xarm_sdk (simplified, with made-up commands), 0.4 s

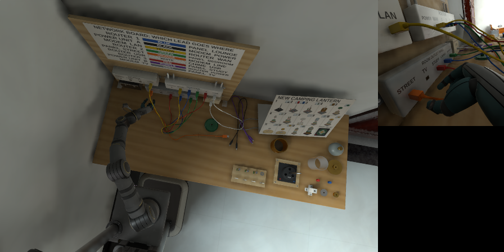R 679 121 81, 87 0 -49, 6 -99 10, 16, tips 13 20 105, 13 60 105, 5 36 61. Base. Camera 322 -166 1356, 19 2 -98, 18 -98 1
arm.set_servo_cartesian([678.9, 121.2, 80.8, 168.6, -59.7, 13.1])
arm.set_gripper_position(165)
arm.move_thumb(13.3, 19.8, 104.7)
arm.move_index(12.5, 60.1, 105.1)
arm.move_middle(5.2, 36.1, 61.5)
base.move(0.0, 0.0, 0.0)

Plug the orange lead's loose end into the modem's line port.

arm.set_servo_cartesian([619.9, 120.8, 96.6, 168.6, -59.6, 12.8])
arm.set_gripper_position(146)
arm.move_thumb(12.2, 20.9, 104.6)
arm.move_index(12.5, 58.5, 105.0)
arm.move_middle(4.7, 36.1, 62.2)
base.move(-0.3, -0.1, 0.0)
